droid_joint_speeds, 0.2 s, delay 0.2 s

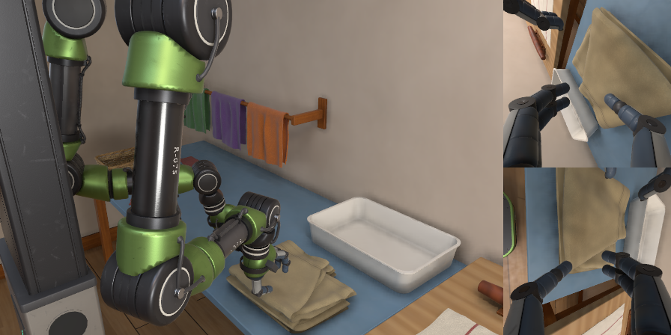R joints -25 -24 112 5 -90 10, 357 -88 152, 57 22 -79, 78 16 61, 43, tips 0 -31 145, 12 30 147, -12 29 147. L joints -21 -20 107 0 -74 -29, 410 47 166, 56 -55 -62, -33 54 -78, 50, tips 0 34 145, 12 -33 147, -12 -33 146. Torso joints 837. Base. Camera -213 -790 811, 54 75 -38, 80 -60 -3

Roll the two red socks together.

[0.00, 0.06, -0.07, -0.02, -0.02, -0.04, 0.66, 0.000, 0.000, 0.000, 0.000, 0.000, 0.000, 0.000, 0.000, 0.000, 0.08, 0.14, -0.13, -0.12, 0.11, -0.68, 0.60, 0.000, 0.000, 0.000, 0.000, 0.000, 0.000, 0.000, 0.000, 0.000, 0.000, 0.000, 0.000, 0.00]
